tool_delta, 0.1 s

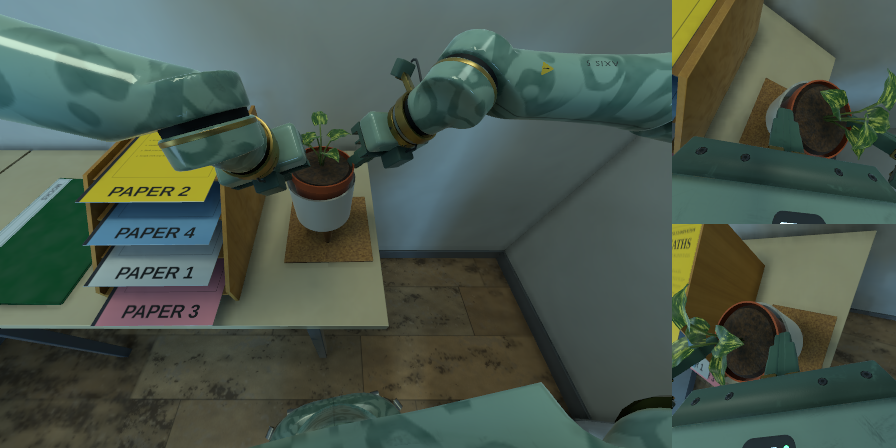R 37 266 351, -50 78 38, 83 29 48, 0. L -88 259 306, 9 78 62, 95 -24 17, 0. Base. Head -10 53. Camera 454, 0 80 60, 100 0 0

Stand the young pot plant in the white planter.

R498492506504500499501 L499507504496500501500 B500500500
